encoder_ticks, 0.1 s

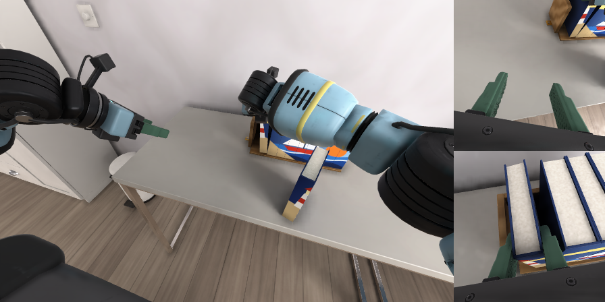R joints 124 -7 -94 52 -130 71 64, 738 51 164, 74 -8 -67, 0 -99 12, 29. L joints 130 81 -81 136 -104 64 41, 483 292 229, 68 -25 -69, -34 -94 1, 57. Torso joints 356. Base. Head 17 42. Camera 212 25 463, 71 22 -67, 30 -96 0
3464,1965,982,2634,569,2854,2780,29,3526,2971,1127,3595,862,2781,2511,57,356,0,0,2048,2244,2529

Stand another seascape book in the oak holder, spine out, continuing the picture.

3460,1965,976,2636,560,2851,2786,44,3526,2971,1126,3595,862,2780,2511,57,356,0,0,2048,2244,2529
